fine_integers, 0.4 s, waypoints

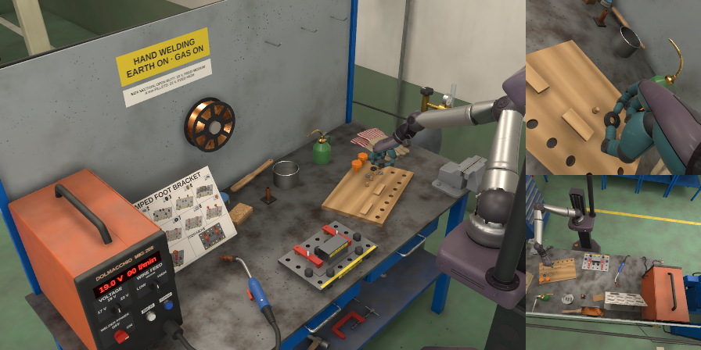R 604 -182 119, 0 0 -100, 84 54 0, 12, tips 17 28 107, 18 64 108, 6 45 62, -10 43 56, -22 42 51. Base. Camera -436 1335 1332, 63 -54 -57, -67 -74 -5
60434,-18212,11871,15115,27541,-23,1206,1719,2785,10681,1753,6435,10785,645,4548,6224,-1013,4345,5552,-2200,4160,5057,0,0,0

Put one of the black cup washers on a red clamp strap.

57501,-2487,11900,17488,26156,-39,0,1719,3308,10405,1863,5803,10494,646,4556,6226,-1026,4373,5531,-2161,4160,5058,0,-1,-1
